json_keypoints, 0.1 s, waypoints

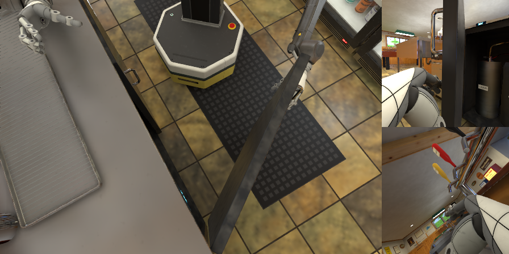R 656 -165 1021, 21 98 3, 89 -20 42, 104, tips 9 -10 133, 25 112 135, 7 113 135, -11 113 131. L 458 483 537, 50 -53 -68, -86 -32 -39, 104, tips 9 10 133, 25 -112 134, 6 -113 135, -11 -113 131. Camera 952 297 1511, -26 -13 -96, -27 96 -6
{"right": {"points": [630.6, -281.7, 1018.4, 601.4, -151.9, 995.6, 711.0, -177.2, 1047.2], "thumb": [8.8, -9.9, 133.1], "index": [24.9, 112.2, 134.9], "middle": [6.5, 112.7, 135.4], "ring": [-11.4, 113.1, 131.4]}, "left": {"points": [397.6, 546.9, 619.2, 404.8, 463.7, 513.2, 511.6, 503.0, 561.7], "thumb": [8.7, 10.1, 133.0], "index": [24.6, -112.2, 134.5], "middle": [6.2, -112.6, 135.0], "ring": [-11.4, -113.4, 131.3]}}

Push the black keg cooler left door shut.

{"right": {"points": [631.0, -281.6, 1018.5, 601.9, -151.8, 995.6, 711.4, -177.1, 1047.3]}, "left": {"points": [394.3, 518.9, 617.5, 396.7, 436.8, 510.5, 504.8, 465.0, 562.0], "thumb": [8.8, 9.9, 133.1], "index": [24.9, -111.9, 134.5], "middle": [6.3, -112.4, 135.4], "ring": [-11.4, -113.2, 131.3]}}
